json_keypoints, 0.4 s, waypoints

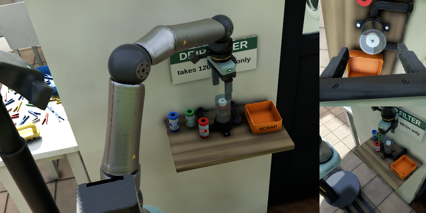R 356 -375 171, 0 0 -100, 99 17 0, 80. Camera -626 -105 952, 77 -5 -63, -16 -98 -13
{"arm": {"points": [356.6, -374.6, 290.8, 307.0, -383.3, 171.0, 405.5, -366.1, 170.7]}}

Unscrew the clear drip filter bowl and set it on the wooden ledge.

{"arm": {"points": [356.6, -374.8, 232.8, 309.7, -356.5, 113.0, 402.8, -392.9, 112.7]}}
